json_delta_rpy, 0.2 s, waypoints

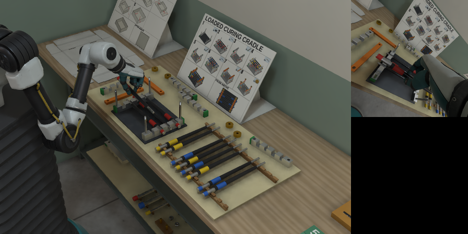R 403 -304 147, 0 0 -100, 91 -42 0, 3, tips 16 34 124, 16 59 125, 7 45 62, -10 43 56, -22 42 51. Base. Camera -828 -1203 1138, 70 41 -59, 50 -87 0

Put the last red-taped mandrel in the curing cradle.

{"arm": {"position": {"x": -0.5, "y": 0.6, "z": -14.6}, "rotation": {"roll": 0.1, "pitch": 0.0, "yaw": 2.0}, "grip": 0.00, "thumb": {"thumb_x": 1.4, "thumb_y": 11.9, "thumb_z": -4.0}, "index": {"index_x": 1.9, "index_y": -10.2, "index_z": -3.4}, "middle": {"middle_x": 0.0, "middle_y": 0.0, "middle_z": -0.1}, "ring": {"ring_x": -0.1, "ring_y": -0.2, "ring_z": -0.1}, "little": {"little_x": 0.3, "little_y": 0.0, "little_z": -0.1}}, "base": {"forward": 0.1, "left": 0.2, "turn_left": 0.0}}
